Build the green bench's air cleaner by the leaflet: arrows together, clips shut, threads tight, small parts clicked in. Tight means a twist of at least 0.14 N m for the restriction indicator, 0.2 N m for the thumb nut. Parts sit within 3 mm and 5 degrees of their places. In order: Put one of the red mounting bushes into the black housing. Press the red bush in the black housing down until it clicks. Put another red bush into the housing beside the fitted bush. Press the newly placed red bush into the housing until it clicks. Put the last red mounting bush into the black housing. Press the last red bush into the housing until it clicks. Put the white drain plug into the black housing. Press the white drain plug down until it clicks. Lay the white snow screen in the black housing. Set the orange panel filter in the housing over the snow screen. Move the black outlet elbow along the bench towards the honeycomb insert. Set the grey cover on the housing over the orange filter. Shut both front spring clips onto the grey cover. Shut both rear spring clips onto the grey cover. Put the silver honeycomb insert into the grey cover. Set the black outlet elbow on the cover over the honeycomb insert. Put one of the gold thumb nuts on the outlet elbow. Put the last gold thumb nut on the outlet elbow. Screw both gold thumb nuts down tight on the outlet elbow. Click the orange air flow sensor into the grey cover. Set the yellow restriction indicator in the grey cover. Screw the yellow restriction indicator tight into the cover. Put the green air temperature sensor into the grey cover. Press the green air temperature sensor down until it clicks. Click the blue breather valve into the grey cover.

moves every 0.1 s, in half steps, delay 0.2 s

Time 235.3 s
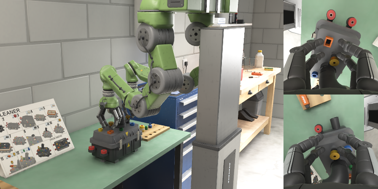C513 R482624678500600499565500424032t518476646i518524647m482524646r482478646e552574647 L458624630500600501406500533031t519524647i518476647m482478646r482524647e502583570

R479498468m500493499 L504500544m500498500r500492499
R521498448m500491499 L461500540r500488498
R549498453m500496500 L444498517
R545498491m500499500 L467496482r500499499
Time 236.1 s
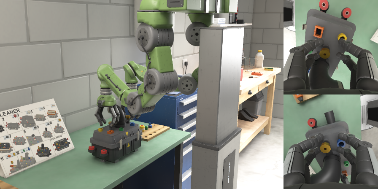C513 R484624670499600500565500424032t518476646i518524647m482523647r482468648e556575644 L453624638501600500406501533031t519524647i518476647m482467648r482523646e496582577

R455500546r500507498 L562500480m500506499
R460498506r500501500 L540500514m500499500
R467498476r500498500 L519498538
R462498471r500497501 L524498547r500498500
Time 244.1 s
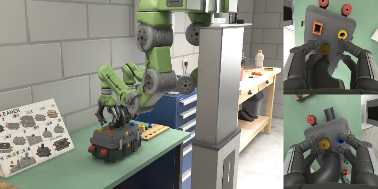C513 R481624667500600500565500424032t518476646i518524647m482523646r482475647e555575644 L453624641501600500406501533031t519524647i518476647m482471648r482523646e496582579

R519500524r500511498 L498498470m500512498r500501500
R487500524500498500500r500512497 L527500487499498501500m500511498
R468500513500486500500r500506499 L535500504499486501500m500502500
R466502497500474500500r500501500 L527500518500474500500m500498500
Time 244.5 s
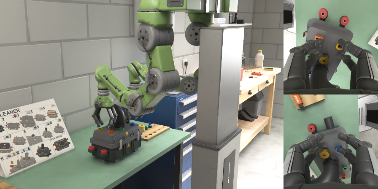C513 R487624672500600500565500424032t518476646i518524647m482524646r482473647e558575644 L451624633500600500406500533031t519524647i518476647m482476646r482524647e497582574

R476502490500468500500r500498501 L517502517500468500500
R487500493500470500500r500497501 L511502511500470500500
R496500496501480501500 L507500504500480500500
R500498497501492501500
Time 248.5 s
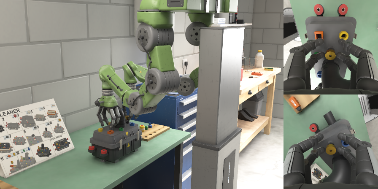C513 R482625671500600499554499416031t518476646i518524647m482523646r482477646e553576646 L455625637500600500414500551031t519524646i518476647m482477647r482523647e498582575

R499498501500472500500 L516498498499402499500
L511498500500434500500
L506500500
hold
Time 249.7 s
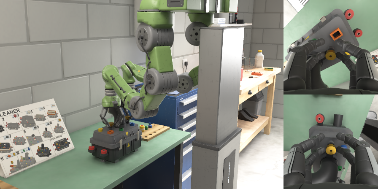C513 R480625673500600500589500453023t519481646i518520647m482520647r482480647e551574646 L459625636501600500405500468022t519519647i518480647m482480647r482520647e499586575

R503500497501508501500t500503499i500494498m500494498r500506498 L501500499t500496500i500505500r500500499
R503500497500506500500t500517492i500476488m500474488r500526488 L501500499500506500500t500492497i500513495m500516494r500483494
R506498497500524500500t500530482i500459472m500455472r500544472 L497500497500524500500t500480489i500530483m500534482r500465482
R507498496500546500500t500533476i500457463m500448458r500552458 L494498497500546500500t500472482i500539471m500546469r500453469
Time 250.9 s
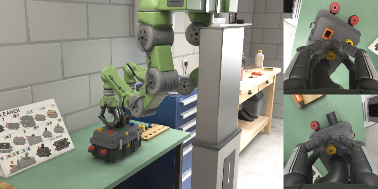C513 R482625672500600500558500419000t519492643i518505641m482519647r482482646e553576646 L457625636500600500401500515004t519512644i518492643m482482647r482519647e499584574

Rt500521488i500471481m500461477r500538478 Lt500466477i500545463m500552458r500446457
Rt500536474i500454459m500445455r500553456 Lt500469476i500541461m500555450r500444449
R503498500t500531476i500461461m500444452r500554453 Lt500473480i500535469m500553456r500446455
Rt500520485i500472477m500453467r500545468 L503496497t499483488i500525481m500544470r500456469
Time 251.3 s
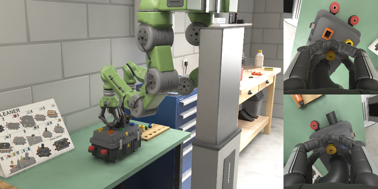C513 R481625671500600500558500418000t519494641i518504640m482519646r482483646e553576646 L457625636500600500401500515000t519506641i518497639m482483646r482517646e499584575

Rt500498500i500498499m500480491r500519492 Lt499503500i500499500m500520492r500481492
Rt500481506i500521508m500503501r500496501 Lt500519505i500479507m500498500r500503500
Rt500479506i500524508m500506501r500492501 Lt500520505i500476507m500495500r500506500
Rt499485504i500520506m500506500r500492501 Lt500514504i500480506m500495500r500507500
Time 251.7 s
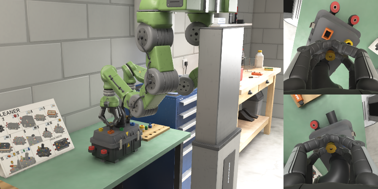C513 R481625671500600500557500418000t519492641i518504639m482517646r482484645e553576646 L457625636500600500401500515000t518509641i518496640m482482646r482517646e499584574

Rm500505500r500494501 Li500492502m500496500
Rt500501500i500502500m500502500r500499500 Lt500500501m500499501r500502501
Ri500499500r500501500 Lt500499500i500501500r500499500
Rm500499500 Lt500498500m500501500
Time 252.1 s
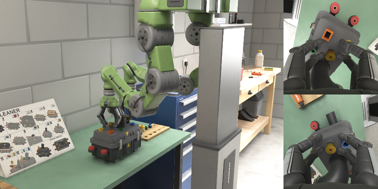C513 R482625672500600500557500418035t518474646i518525646m482524646r482476647e553576646 L457625635500600500401500515035t518526646i518475647m482477646r482524646e499584574

Rt500501500 Lr500499500
R501498499500496500500i500499500m500498500r500503500 Li500502500m500504500r500498500
R501498501500482500500t500506500i500493500m500493500r500505500 L503498500500498500500t500494500i500508500m500505500r500492500
R503498506500468500500t500510500i500490500m500490500r500505500 L503500503t500490500i500511500m500505500r500495500
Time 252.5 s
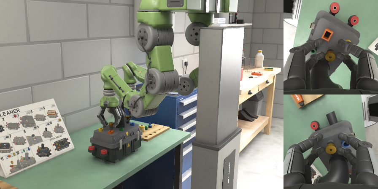C513 R481625672500600500558500418033t519476646i518524646m482523646r482477647e553576646 L457625636500600500401500515032t518524646i518476647m482477647r482523646e499584574

R503500506500474500500i500491500m500496500r500505500 L501500504500504500500t500490501i500506500m500506500r500495500
Rt500504501i500495500m500501500r500501500 L501500501500508500500t500496501i500506500m500501500r500501500
Rt500499500i500499500m500497499r500503499 L500498500500506500500t500498498i500507497m500508497r500492497
R501500499500504500500t500509495i500485493m500480492r500519492 L500500500500506500500t500487493i500523489m500525489r500476489
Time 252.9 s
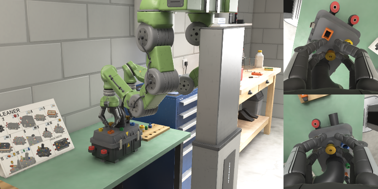C513 R481625673500600500570500429015t519485646i518515647m482519647r482480647e552576646 L457625636500600500401500516014t518514647i518484647m482481648r482519647e499584575

R504498496500524500500t500523487i500467480m500461479r500537480 L499498501500522500500t500478487i500533479m500538479r500463479
R507498493500548500500t500534477i500455463m500448460r500551461 L496498501500540500500t500472481i500538470m500548465r500452466
R507498490501562501500t500529479i500462466m500446455r500553457 L494498503501548501500t500481488i500526481m500542473r500458474
R506498491501560501500t500523485i500469476m500451465r500548466 L494496503501546501500t500488493i500518489m500534481r500466482
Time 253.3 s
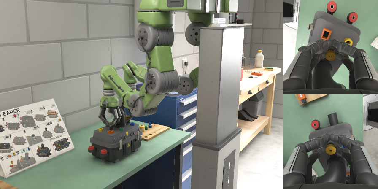C513 R482625672500600500562499422000t519493642i518503641m482517646r482482646e553576646 L457625636500600500404501527000t518507643i518498641m482483646r482518646e499583575

R504498493500540500500t500516489i500477483m500457473r500541474 L499496501500530500500t500494497i500509495m500526488r500475489
Rt500510493i500485490m500466481r500534482 L500498500500512500500t500501500i500499500m500517494r500484494
R508498503t500504497i500493496m500475488r500525489 Lt500508502i500490504m500507498r500494499
Rt500497501i500502501m500484494r500516494 Lt500508502i500489504m500506498r500496499
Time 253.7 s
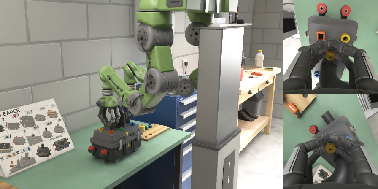C513 R482625670500600500533500405000t519493642i518502640m482515646r482483646e553578645 L455625637501600500414501552000t518508643i518497641m482482647r482517646e498582576

Rt500491503i500512505m500494498r500506498 Lt500506502i500492504
Rt500490503i500513505m500495498r500505498 Lt500484492i500521488m500532484r500470485
Rt500503498i500497498m500481492r500519492 Lt500467480i500542467m500550464r500451465
Rt500516493i500480489m500469484r500531485 Lt500465474i500544457m500555453r500446454
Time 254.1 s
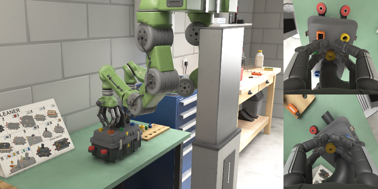C513 R482625670500600500532500405006t519486644i518509643m482517647r482481647e553578645 L455625637500600500414500552011t518516645i518488645m482481647r482518646e498582576

Rt500511496i500486493m500477489r500523490 Lt500479486i500529476m500546469r500456470
Rt500493503i500508503m500493497r500507497 Lt500500499i500502498m500520491r500481491
Rt500484505i500520507m500504500r500496500 Lt500517505i500479507m500498500r500504500
Rt500485504i500520506m500506500r500495500 Lt500519505i500476507m500495500r500507501
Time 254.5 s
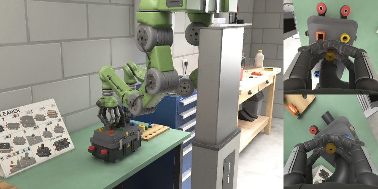C513 R482625670500600500532500405000t519492642i518504640m482517646r482482646e553578645 L455625637501600500414501551000t518507641i518498639m482482646r482516646e498582576

Rm500506500r500495500 Lt500515504m500495500r500507501
Ri500505501 Lt500505501i500491502
Rm500501500r500499500 Li500498501m500499500r500501500
Rt500501500m500499500r500501500 Lt500499500
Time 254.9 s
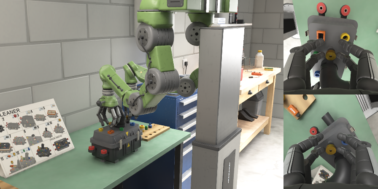C513 R483625671500600500532500405032t519476646i518523647m482523646r482477646e554578645 L456625637500600500414500552034t518526646i518475646m482477647r482523647e498582576

Lt500498500i500501500m500501500r500499500
Ri500499500
L501498496500498500500t500500501i500499500m500499500r500501500
Rt500501501 L504496482500478500500t500501500i500499500r500501500
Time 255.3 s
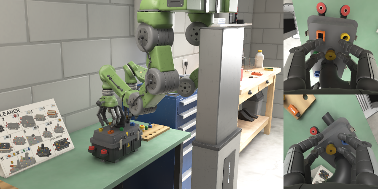C513 R483625671500600500532500405031t519477646i518524647m482523646r482477646e554578645 L456625637500600500414500552032t518524646i518476647m482477646r482523647e498582576

L505496466500460500500i500499500
L514496466500468500500t500499500i500501500
L521498479500486500500t500499500
L521498504
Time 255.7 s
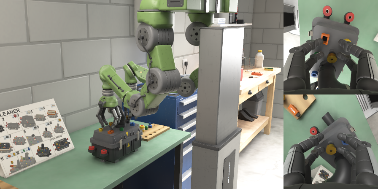C513 R483625671500600500532500405030t519477647i518523647m482523646r482478646e554578645 L456624633500600500407500536033t518525646i518475647m482476647r482524647e499583573

L520500528
L521500541
L521500544r500495499
L485500541r500491498
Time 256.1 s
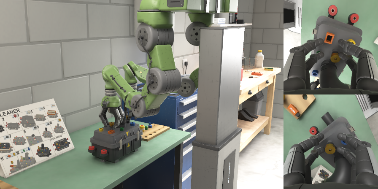C513 R482625671500600500532500405029t519478647i518523647m482523646r482477646e554578645 L459624634500600500405500532031t518524646i518476647m482476647r482530648e501583572

L446498531r500490498
L449496500r500497499
L477498469r500501500
L486498455m500502500
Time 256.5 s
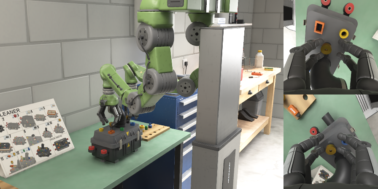C513 R483625671500600500532500405029t519478647i518523647m482523646r482477646e554578645 L454624642501600500406501533031t518524646i518476647m482474647r482522646e496582579

L483500452m500506499
L518498456m500510498
L558500467m500511498
L555500498m500503499
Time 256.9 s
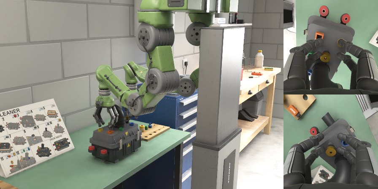C513 R483625671500600500532500405029t519478647i518523647m482522646r482477646e554578645 L452624634500600500406500533031t518524646i518476647m482472647r482524646e497582576

L528498528m500499500
L519498544r500499500
L520500545r500495500
L485500541r500490499
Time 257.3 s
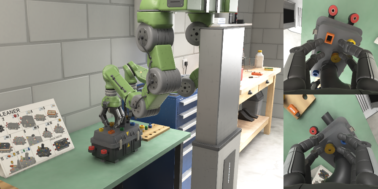C513 R482625670500600500532500405029t519478647i518523647m482522646r482477647e553578645 L460624634500600500405500533031t518524646i518476647m482477646r482530647e501583572

L445500530r500490498
L448498499r500497499
L474498469r500501500
L484498453
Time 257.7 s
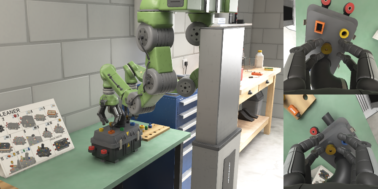C513 R483625671500600500532500405029t519478647i518523647m482522646r482477646e554578645 L454624642501600500406501533031t518524646i518476647m482475646r482522646e496582579

L483500452
L518500456m500510499
L558498467m500511498
L554500497m500503500
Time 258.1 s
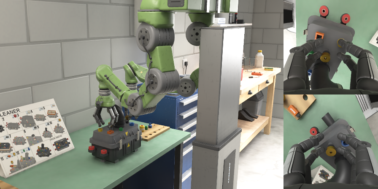C513 R483625671500600500532500405029t519478647i518523647m482522646r482477646e554578645 L452624634500600500406500533031t518524646i518476647m482472647r482524646e497582576

L528498528
L519500544m500498500
L520500545r500495499
L485500541m500499500r500491498
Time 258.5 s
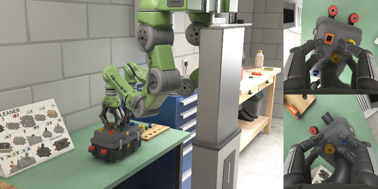C513 R482625670500600500532500405029t519478647i518523647m482522646r482477647e553578645 L460624634500600500405500533031t518524646i518476647m482477647r482530648e501583572

L445498530r500490498
L448498499r500497500
L474498469r500500501
L484498453
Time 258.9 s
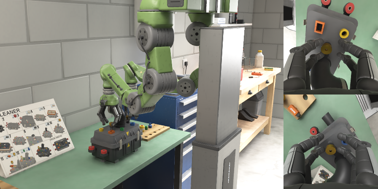C513 R483625671500600500532500405029t519478647i518523647m482522646r482477646e554578645 L454624642501600500406501533031t518524646i518476647m482475647r482523646e496582579

L480498452m500506499r500501500
L498500465m500510498
L524500484499498501500m500511498
L534500505499486501500m500504499
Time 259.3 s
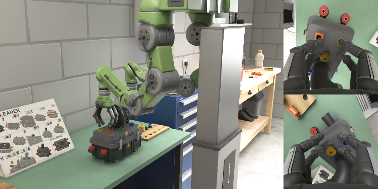C513 R483625671500600500532500405029t519478647i518523647m482522646r482477646e554578645 L451624634501600500406500533031t518524646i518476647m482472647r482523647e497582576

L528500520500474500500m500499500
L520502520500468500500
L513502513500468500500
L507500504500480500500
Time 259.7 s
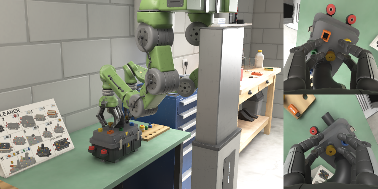C513 R482625671500600500532500405029t519478647i518523647m482522646r482477646e553578645 L456625635500600500402500521031t518524646i518476647m482477646r482524647e499584574

hold
hold
hold
R496500501500468500500 L501498496500490500500
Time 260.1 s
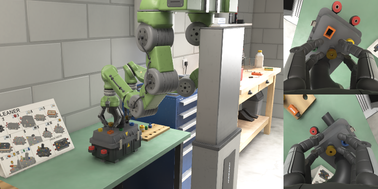C513 R483625671500600500532500405029t519478647i518523647m482522646r482477646e554578645 L458625636500600500400500510031t518524646i518476647m482476646r482524647e499584575

R490500504500436500500 L501498493500482500500
R489498509500420500500
R490498507500418500500 L500500497500496500500
R492498506499418501500
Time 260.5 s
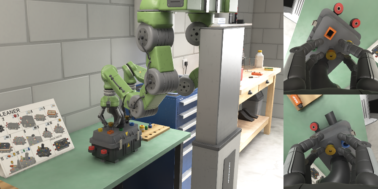C513 R481625672500600500558500419029t519478647i518523647m482523646r482477646e553577646 L458625636500600500400500502031t518524646i518476647m482476646r482524647e499585575

R493498504500424503500
R496498504501452501500
R500500500500480500500
R501498499500496500500
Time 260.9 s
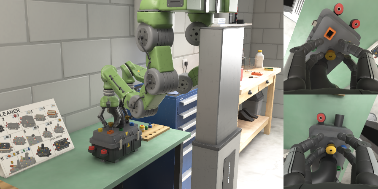C513 R479625673500600500592500461029t519478647i518523647m482522646r482477646e551574647 L457625636500600500400500501031t518524646i518476647m482476646r482524647e499585575

R501498499
Rt500504500i500497500m500498500r500502500 Lt500498500i500503500m500502500r500497500
R500500500500496500500t500506500i500495500m500492500r500505500 L504498499500494500500t500492500i500509500m500508500r500492500
R500498500500492500500t500506500i500495500m500496500 L504498499500492500500t500497500i500502500m500502500r500498500
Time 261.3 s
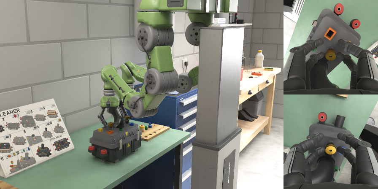C513 R479625673500600500594500465029t519478647i518523647m482522646r482477646e550574647 L457625636500600500400500501031t518524646i518476647m482476646r482524647e499585575

R503498500500498500500t500506500i500495500m500499500r500501500 L501500499500498500500t500489496i500517493m500517494r500482493
R503500500501506501500i500495500m500501500r500499500 L500500500500506500500t500476487i500536479m500536480r500462478
Rt499505498i500494498m500492498r500508498 Lt500464475i500549460m500551460r500447458
R503498497500506500500t499516491i500476488m500473488r500527488 L501498499500506500500t500471478i500538466m500553455r500446454
